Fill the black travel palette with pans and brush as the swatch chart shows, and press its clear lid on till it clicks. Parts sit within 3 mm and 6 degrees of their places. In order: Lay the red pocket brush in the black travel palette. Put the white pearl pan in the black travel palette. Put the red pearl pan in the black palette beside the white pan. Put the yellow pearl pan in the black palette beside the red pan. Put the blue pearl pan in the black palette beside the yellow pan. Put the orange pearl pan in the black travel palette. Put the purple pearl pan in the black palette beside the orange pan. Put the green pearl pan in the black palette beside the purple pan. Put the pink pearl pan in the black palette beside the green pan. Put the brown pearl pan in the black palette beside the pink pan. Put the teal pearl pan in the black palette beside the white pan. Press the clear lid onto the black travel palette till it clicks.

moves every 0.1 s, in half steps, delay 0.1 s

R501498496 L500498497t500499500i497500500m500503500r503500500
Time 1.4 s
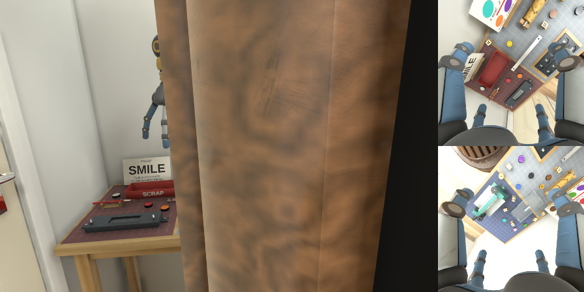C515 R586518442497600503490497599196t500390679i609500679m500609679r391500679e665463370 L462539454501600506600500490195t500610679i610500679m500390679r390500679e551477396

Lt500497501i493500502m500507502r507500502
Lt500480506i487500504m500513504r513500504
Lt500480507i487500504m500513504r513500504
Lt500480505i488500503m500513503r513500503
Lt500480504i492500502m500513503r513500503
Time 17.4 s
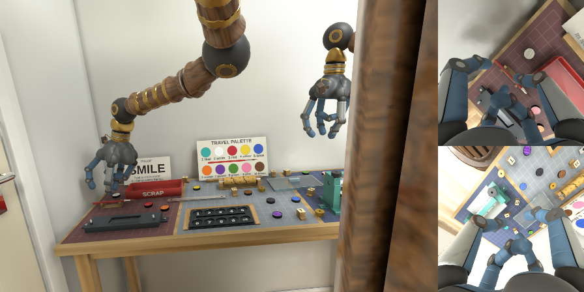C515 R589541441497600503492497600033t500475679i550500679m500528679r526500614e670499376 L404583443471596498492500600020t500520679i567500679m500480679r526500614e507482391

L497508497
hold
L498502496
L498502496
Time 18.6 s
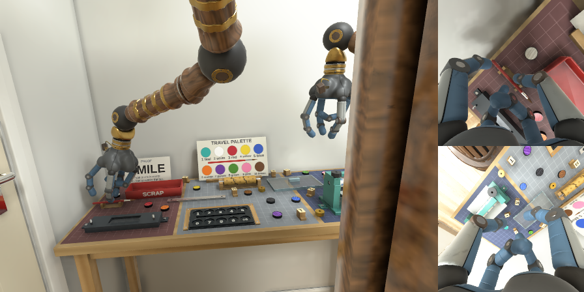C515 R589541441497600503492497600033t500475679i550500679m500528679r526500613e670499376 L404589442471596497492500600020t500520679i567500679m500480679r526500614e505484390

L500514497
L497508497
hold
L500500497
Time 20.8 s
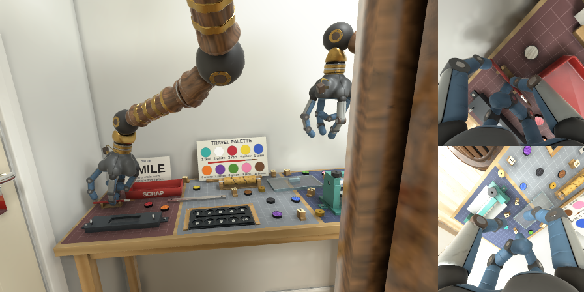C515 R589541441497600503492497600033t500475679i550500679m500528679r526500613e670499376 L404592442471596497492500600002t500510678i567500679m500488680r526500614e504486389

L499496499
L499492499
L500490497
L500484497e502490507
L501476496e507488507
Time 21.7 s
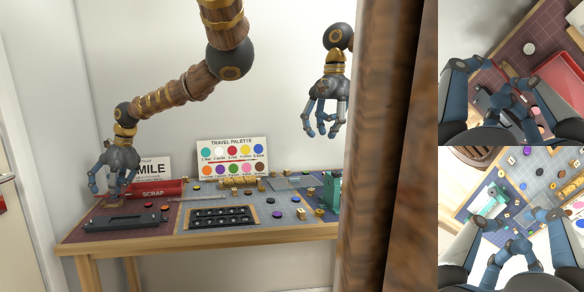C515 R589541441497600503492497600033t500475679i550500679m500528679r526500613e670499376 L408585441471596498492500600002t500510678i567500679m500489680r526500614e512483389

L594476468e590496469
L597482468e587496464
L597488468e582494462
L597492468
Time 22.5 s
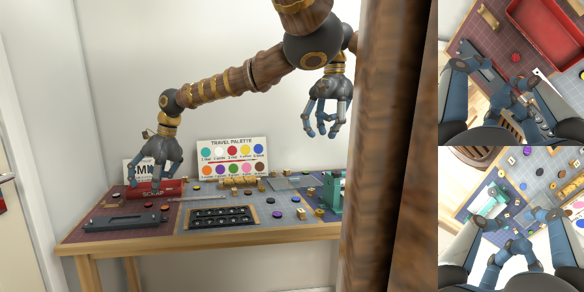C515 R589541441497600503492497600033t500475679i550500679m500528679r526500614e670499376 L449577430471596499493499600002t500510678i567500679m500489680r526500614e551480372

L598504469
L598508469499502499500
L597512468
L597514468
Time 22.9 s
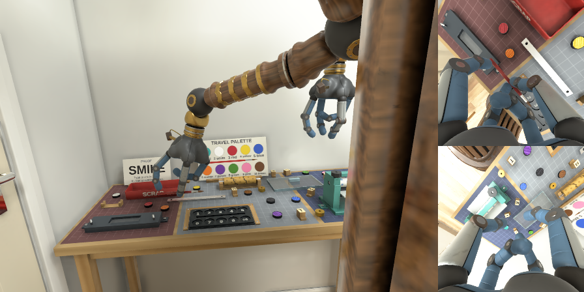C515 R589541441497600503492497600033t500475679i550500679m500528679r526500614e670499376 L471578423471596499494499600002t500510678i567500679m500489680r526500614e565478359

L594518470
L587524472
L570530475
L549530483
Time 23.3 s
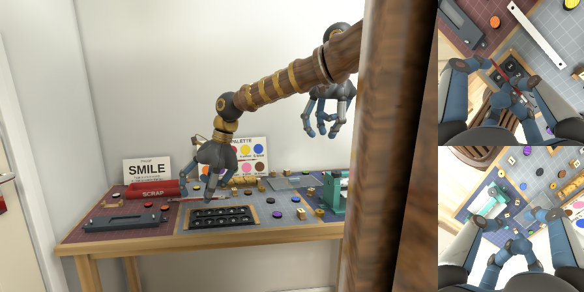C515 R589541441497600503492497600033t500475679i550500679m500528679r526500614e670499376 L491583417471596499494500600002t500510678i567500679m500489680r526500614e575475346

L527526489
L510520495
L503514497
L499508499500500500500
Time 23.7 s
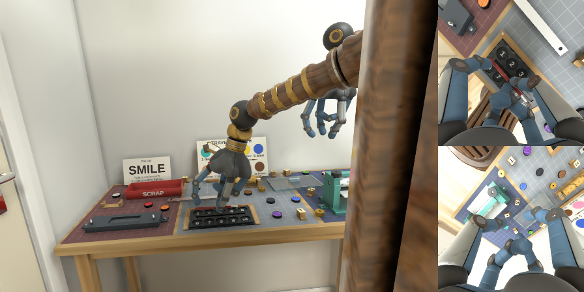C515 R589541441497600503492497600033t500475679i550500679m500528679r526500614e670499377 L499589415471596498494500600002t500510678i567500679m500489680r526500614e577476342

L499504499
hold
hold
hold
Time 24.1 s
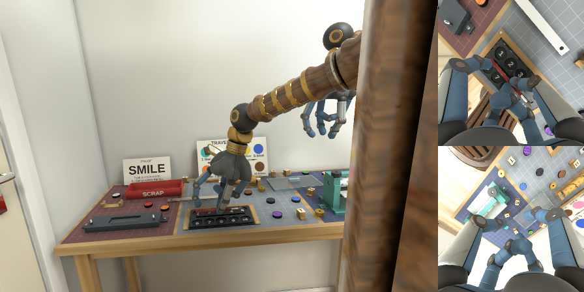C515 R589541441497600503492497600033t500475679i550500679m500528679r526500614e670499376 L499590415471596498494500600002t500510678i567500679m500489680r526500614e576477342

L501502496500496500500
L503504494500492500500
L501506496
L500506497500496500500
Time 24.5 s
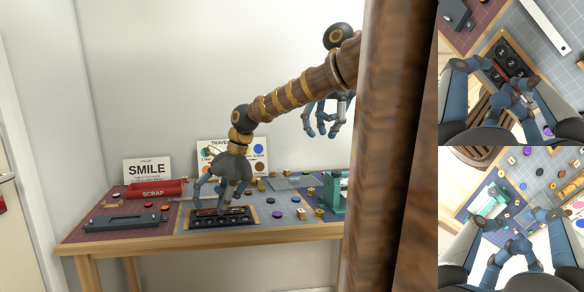C515 R589541441497600503492497600033t500475679i550500679m500528679r526500614e670499376 L499591415471596497491500600002t500510678i567500679m500489680r526500614e576476343

L498506496
hold
L499502499
hold
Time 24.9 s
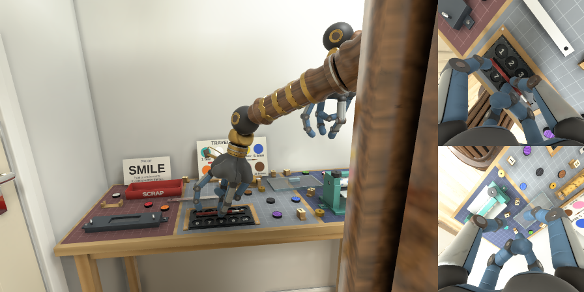C515 R589541441497600503492497600033t500475679i550500679m500528679r526500614e670499376 L499592415471596497490500599002t500510678i567500679m500489680r526500614e576477343

hold
hold
Lt500507500i490500500m500495501
hold
Lt500507500i490500500m500495501
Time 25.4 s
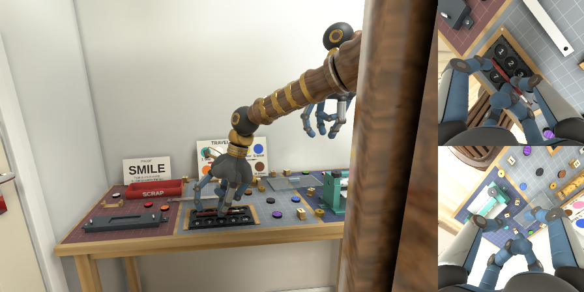C515 R589541441497600503492497600033t500475679i550500679m500528679r526500614e670499376 L499592415471596497490500599006t500513678i563500679m500487680r526500614e576477343

Lt500508500i491500500m500495501
Lt500506501i491500500m500495501
Lm500495501
Lm500495501
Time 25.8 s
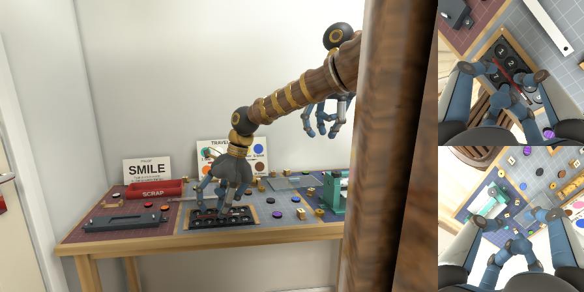C515 R589541441497600503492497600033t500475679i550500679m500528679r526500614e670499376 L499592415471596497490500599021t500522678i552500679m500481682r526500614e576477343

Lm500495500
Lm500495500
Lm500495500
Lm500495500
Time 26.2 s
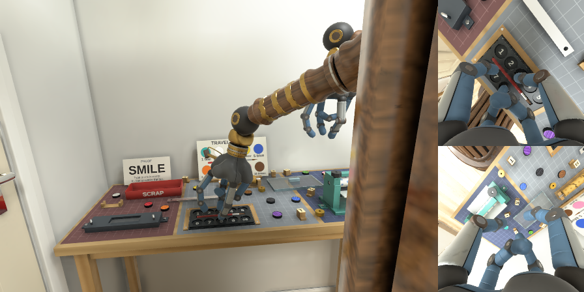C515 R589541441497600503492497600033t500475679i550500679m500528679r526500614e670499376 L499592415471596497490500599027t500522679i550500679m500476682r526500614e576477343

Lm500495500
hold
L500494497m500498499
L497488497m500500498
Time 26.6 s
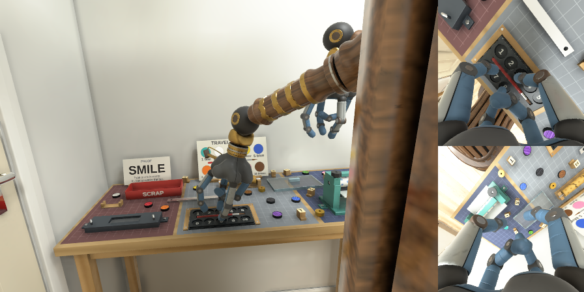C515 R589541441497600503492497600033t500475679i550500679m500528679r526500614e670499376 L499592415471596497490500599032t500523679i550500679m500470682r526500614e576477343

L496480499m500501498
L492474500500502500500m500502498
L475466509500506500500
L453460521500508500500
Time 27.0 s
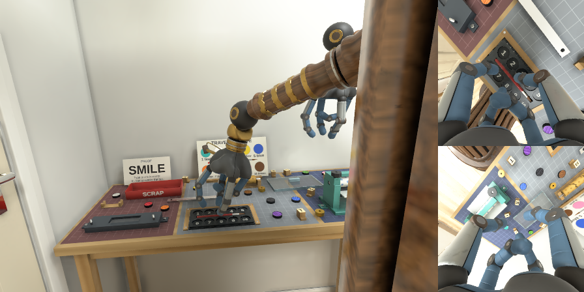C515 R589541441497600503492497600033t500475679i550500679m500528679r526500614e670499376 L498587415471596497491500600031t500523679i550500679m500472679r526500614e577475343

L429460532500512503500
L415466538500514503500e467508546
L408470539500516503500e459512552
L406476541500516503500
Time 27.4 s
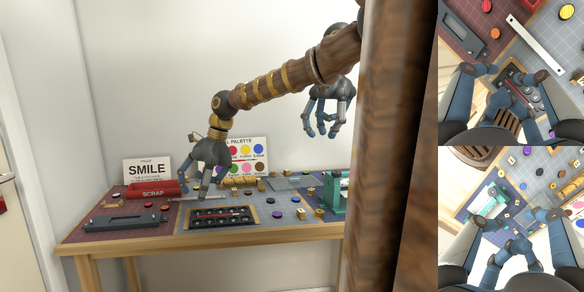C515 R589541441497600503492497600033t500475679i550500679m500528679r526500613e670499376 L482579423469595499500501600030t500523679i550500679m500473679r526500614e572476350

L405480540502516504500
L406482541503518503500
L406484541503518503500
L406488541503516503500
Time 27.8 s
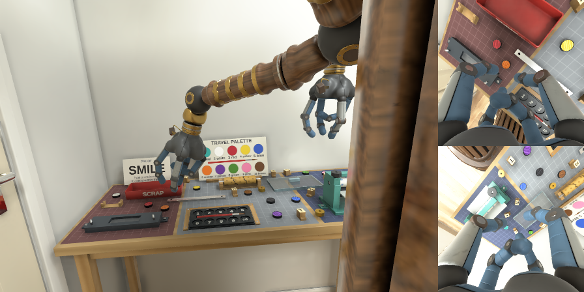C515 R589541441497600503492497600033t500475679i550500679m500528679r526500614e670499376 L462575432467594503513501599030t500523679i550500679m500473679r526500614e561480361

L405490542503516503500
L405494542503516503500
L405496542503516503500
L406498541503516503500
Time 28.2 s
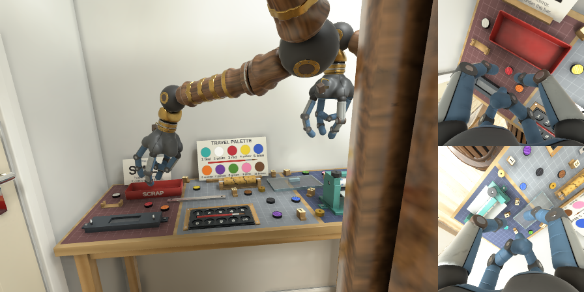C515 R589541441497600503492497600033t500475679i550500679m500528679r526500614e670499376 L441574442466594508525501597030t500523679i550500679m500473679r526500614e546484372

L406502541504516504500
L405506542504516504500e418506541
L405510542503514503500
L408514542503514503500
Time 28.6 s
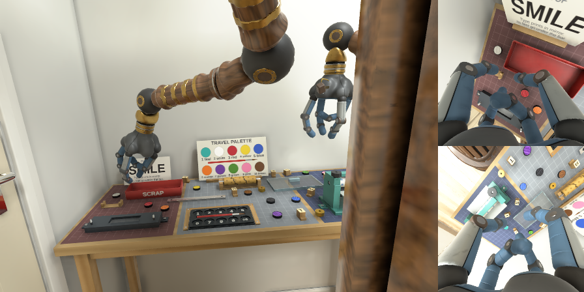C515 R589541441496600503492497600033t500475679i550500679m500528679r526500614e670499376 L420575451466593512536501593030t500523679i550500679m500473679r526500614e529486381

L411524539504514504500
L416534536504512501500
L434540529
L457542520504502501500
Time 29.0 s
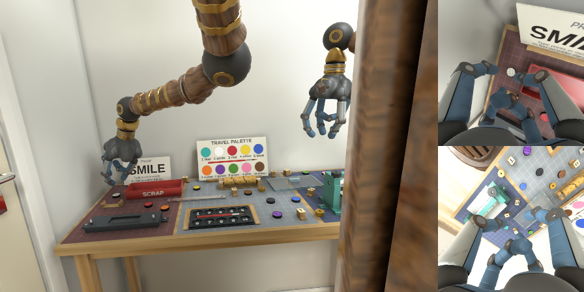C515 R589541441497600503492497600033t500475679i550500679m500528679r526500614e670499376 L401581460466593515544501590030t500523679i550500679m500473679r526500614e508487387

L479534511
L494524503
L500512500
L500508497
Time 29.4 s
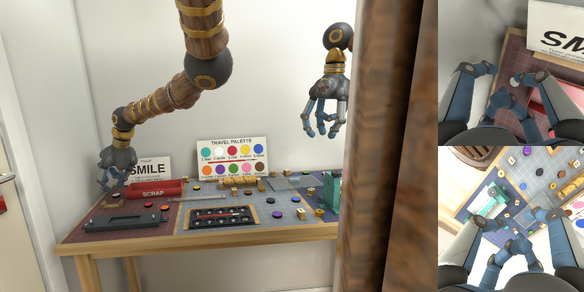C515 R589541441497600503492497600033t500475679i550500679m500528679r526500614e670499376 L397588462465592516544501590030t500523679i550500679m500473679r526500614e498488388

L501504499
L501502499
hold
hold
hold
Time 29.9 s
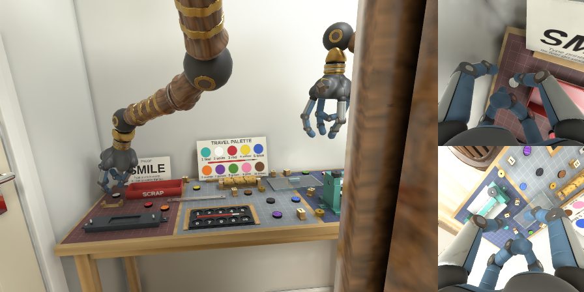C515 R589541441497600503492497600033t500475679i550500679m500528679r526500614e670499376 L397589462465592517544500590030t500523679i550500679m500473679r526500614e497488387

L500508497
L501518499
L500520497
L500516497
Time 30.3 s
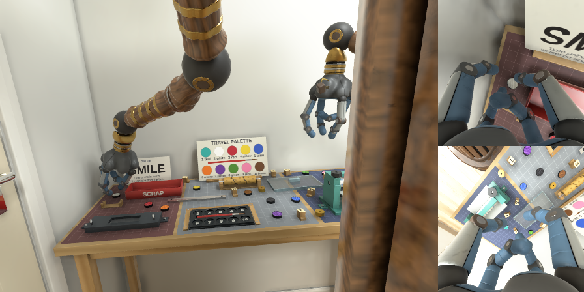C515 R589541441497600503492497600033t500475679i550500679m500528679r526500614e670499376 L397592462465592517544500590030t500523679i550500679m500473679r526500614e496489387

L500510497
L500506497
hold
hold
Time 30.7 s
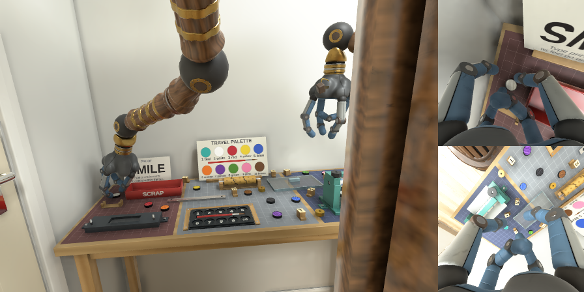C515 R589541441497600503492497600033t500475679i550500679m500528679r526500614e670499376 L397594462465592517544500590030t500523679i550500679m500473679r526500614e495489386

hold
Lt500495499m500503500
Lm500506497
Lt500495499
Lt500495499m500506497
Lt500495499m500505498
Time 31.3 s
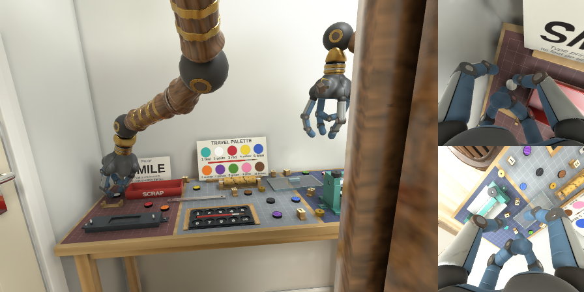C515 R589541441497600503492497600033t500475679i550500679m500528679r526500614e670499376 L397594462465592517544500590021t500518678i550500679m500477677r526500614e495490386

Lt500495499
Lt500495499m500505498
Lt500495499
hold
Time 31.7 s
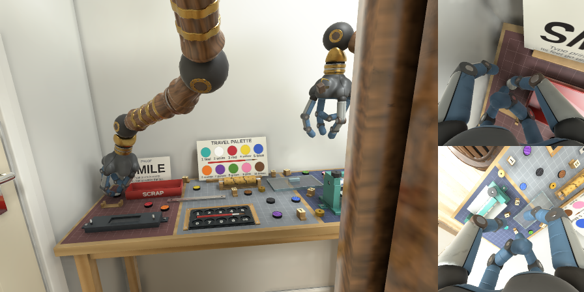C515 R589541441497600503492497600033t500475679i550500679m500528679r526500614e670499376 L397594462465592517544500590012t500512677i550500679m500480676r526500614e495490386

Lt500494498
hold
hold
L498500496m500506497
L498498496
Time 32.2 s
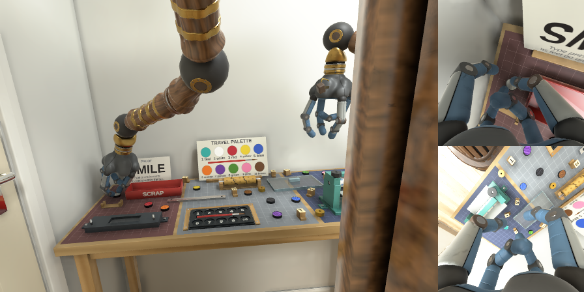C515 R589541441497600503492497600033t500475679i550500679m500528679r526500614e670499376 L398594462465592517544500590012t500511678i550500679m500479677r526500614e495489386

L498494496
L500488497e500490508
L501482499500502500500
L504474496
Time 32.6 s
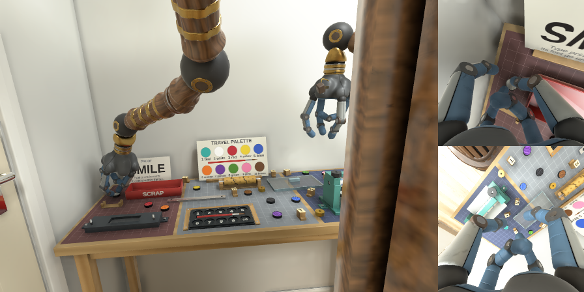C515 R589541441497600503492497600033t500475679i550500679m500528679r526500614e670499376 L397593462465592517544500590012t500511678i550500679m500479677r526500614e496489387

L515462490500504500500
L529450484500510500500
L554448472500516500500
L575454461500522500500
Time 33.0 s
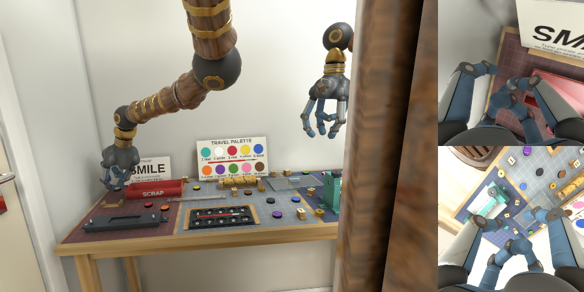C515 R589541441497600503492497600033t500475679i550500679m500528679r526500614e670499376 L401585461466592519548500588012t500511678i550500679m500479677r526500614e504488386

L586464455499526499500
L589476452499528499500e582520448
L591484454499528499500e578522441
L592490452499526499500
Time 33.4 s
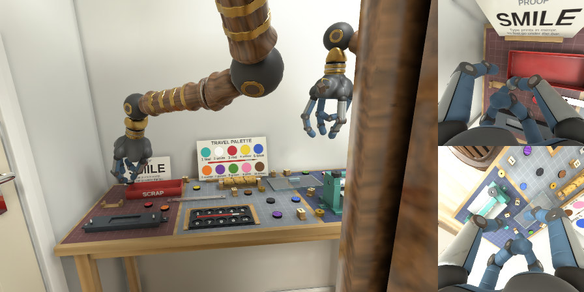C515 R589541441497600503492497600033t500475679i550500679m500528679r526500614e670499376 L419576452470592525564500577012t500511678i550500679m500479677r526500614e525493376

L593496453499526499500
L595500452497528500500
L595502452499528499500
L593504451497526497500
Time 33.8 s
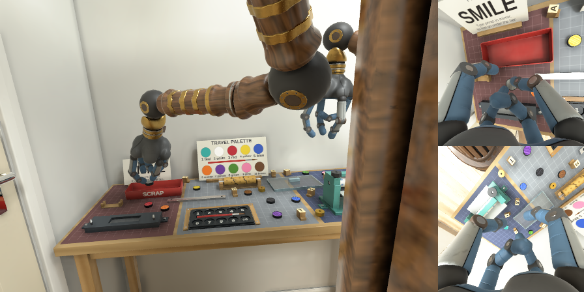C515 R589541441497600503492497600033t500475679i550500679m500528679r526500614e670499376 L440575443475592531578500563012t500511678i550500679m500479677r526500614e541499359

L592508452497526497500
L593512453499526499500
L593516453499526499500
L593520453499524499500
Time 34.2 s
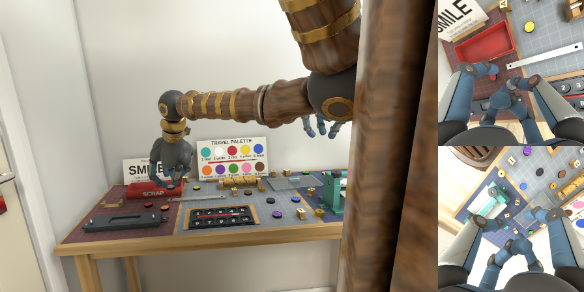C515 R589541441497600503492497600033t500475679i550500679m500528679r526500614e670499376 L461576433482592535589500546012t500511678i550500679m500479677r526500614e552502340

L592526455499522499500
L585530457499520499500e544478448
L570534464499514499500e546466477
L553534473499508499500e541462500
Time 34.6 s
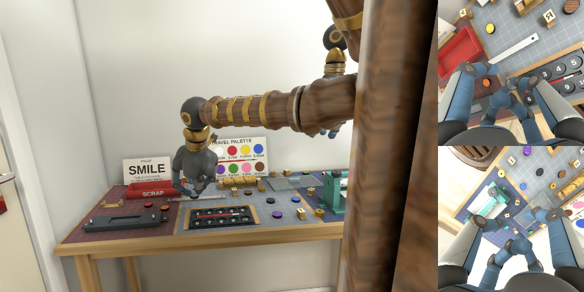C515 R589541441497600503492497600033t500475679i550500679m500528679r526500614e670499376 L481581424488592538595500530012t500511678i550500679m500479677r526500614e562500325

L532530484e529470513
L514522491499500499500e516480518
L503514494e505490513
L500508497
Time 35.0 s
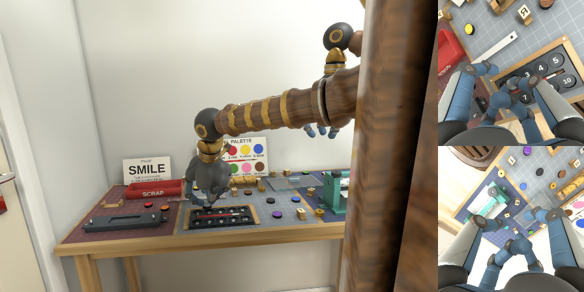C515 R589541441497600503492497600033t500475679i550500679m500528679r526500614e670499377 L489588421490592538596500527012t500511678i550500679m500479677r526500614e569494325

hold
hold
L499500499
hold
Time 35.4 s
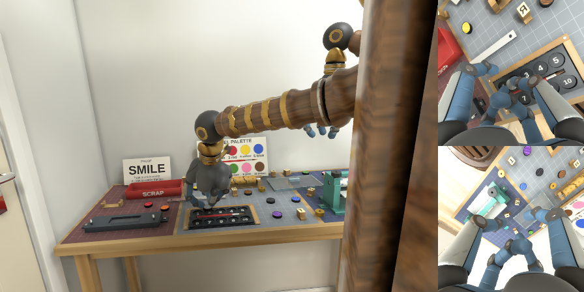C515 R589541441497600503492497600033t500475679i550500679m500528679r526500614e670499376 L489589421490592537596500527012t500511678i550500679m500479677r526500614e569493326

R499498499
hold
hold
L501502496
L504506498
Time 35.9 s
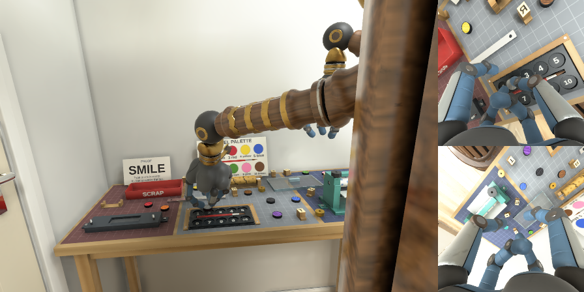C515 R589541441497600503492497600033t500475679i550500679m500528679r526500613e670499376 L489589421490592537596500527012t500511678i550500679m500479677r526500614e568493326

L504508498
L501510499
L500510497
L499506499
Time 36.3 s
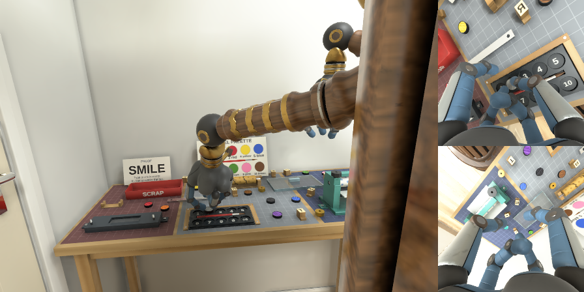C515 R589541441497600503492497600033t500475679i550500679m500528679r526500614e670499376 L490592421490592537596500527012t500511678i550500679m500479677r526500614e568493326

L499502499
L499502499
hold
hold
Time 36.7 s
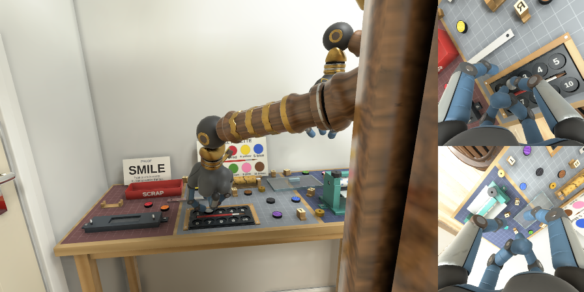C515 R589541441497600503492497600033t500475679i550500679m500528679r526500614e670499376 L490592421490592537596500527012t500511678i550500679m500479677r526500614e568494326

hold
Lt500504500m500497500
hold
hold
Lt500504500m500497500
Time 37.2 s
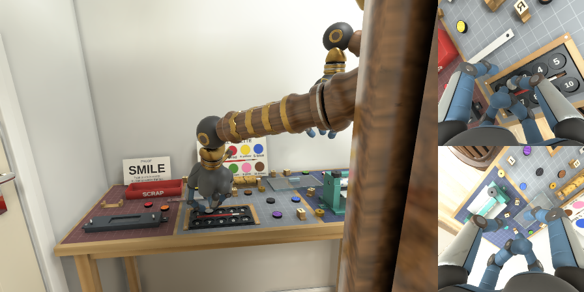C515 R589541441497600503492497600033t500475679i550500679m500528679r526500614e670499376 L490592421490592537596500527017t500514678i550500679m500477676r526500614e568494326

Lt500504501m500495502
Lt500504500m500496502
Lt500504501m500498502
Lt500504501
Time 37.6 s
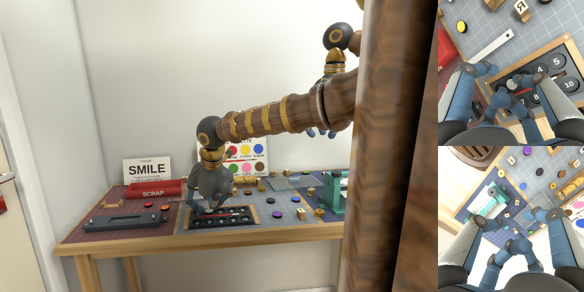C515 R589541441497600503492497600033t500475679i550500679m500528679r526500614e670499376 L490592421490592537596500527026t500518678i550500679m500473678r526500614e568494326

hold
Lt500502500
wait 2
R486498498e506488517 L498494496
R470500497500502503500e511474535 L498488496
